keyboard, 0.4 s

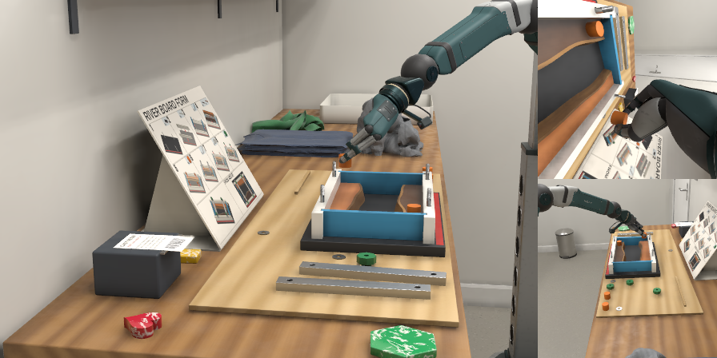R 152 309 1512, -69 71 16, -22 1 -98, 11, tips 15 28 124, 15 63 125, 7 44 64. Base. Camera 462, 0 23 97, 100 1 0

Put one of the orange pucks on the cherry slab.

> a19 f10 s68 q3 x11
